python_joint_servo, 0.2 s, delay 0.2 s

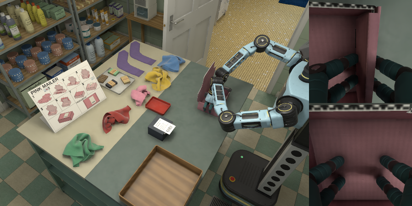R joints 102 9 -127 83 -72 58 152, 480 -33 17, 0 0 -100, -5 100 0, 51, tips 18 -31 131, 19 36 130, -19 33 131, -19 -33 131. L joints 63 25 -74 90 -119 103 153, 475 115 31, -1 18 -98, -5 98 18, 7, tips 19 13 128, 19 -10 127, -19 -10 127, -19 12 129. Torso joints 723. Base. Camera 211 1220 1233, 36 -58 -73, -84 -54 1
right.servo_j([1.775, 0.162, -2.211, 1.444, -1.255, 1.013, 2.651])
right.gripper.move(0.051)
right.move_thumb(0.018, -0.031, 0.131)
right.move_index(0.019, 0.036, 0.130)
right.move_middle(-0.019, 0.033, 0.131)
right.move_ring(-0.019, -0.033, 0.131)
left.servo_j([1.095, 0.434, -1.283, 1.566, -2.083, 1.797, 2.665])
left.gripper.move(0.007)
left.move_thumb(0.019, 0.013, 0.128)
left.move_index(0.019, -0.010, 0.127)
left.move_middle(-0.019, -0.010, 0.127)
left.move_ring(-0.019, 0.012, 0.129)
torso.move(0.723)
base.move(0.000, 0.000, 0.000)

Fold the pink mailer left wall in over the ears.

right.servo_j([1.758, 0.160, -2.220, 1.435, -1.259, 1.005, 2.644])
right.gripper.move(0.057)
right.move_thumb(0.018, -0.036, 0.131)
right.move_index(0.019, 0.037, 0.131)
right.move_middle(-0.019, 0.035, 0.131)
right.move_ring(-0.019, -0.035, 0.131)
left.servo_j([1.092, 0.433, -1.287, 1.557, -2.086, 1.792, 2.660])
left.gripper.move(0.009)
left.move_thumb(0.019, 0.015, 0.128)
left.move_index(0.019, -0.011, 0.127)
left.move_middle(-0.019, -0.011, 0.127)
left.move_ring(-0.019, 0.014, 0.129)
